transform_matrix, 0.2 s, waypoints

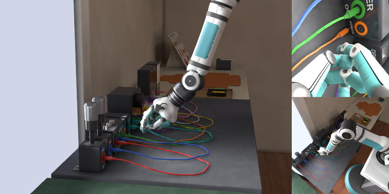R 706 174 48, 67 0 -74, 23 -95 21, 19, tips 0 19 124, 4 -2 144, 9 12 147, 16 -10 102, 23 8 78. Base. Camera 407 1730 519, 18 -96 -21, -98 -19 0
matrix: 0.705 0.234 0.669 0.706 0.314 -0.949 0.002 0.174 0.636 0.209 -0.743 0.048; gripper: 0.019; thumb: 0.000 0.019 0.124; index: 0.004 -0.002 0.144; middle: 0.009 0.012 0.147; ring: 0.016 -0.010 0.102; little: 0.023 0.008 0.078
base: 0.000 0.000 0.000

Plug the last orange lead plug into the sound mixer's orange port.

matrix: 0.697 0.227 0.681 0.697 0.312 -0.950 -0.002 0.173 0.646 0.214 -0.733 0.049; gripper: 0.032; thumb: 0.000 0.036 0.094; middle: 0.008 0.012 0.146; ring: 0.012 -0.017 0.093; little: 0.020 0.006 0.094
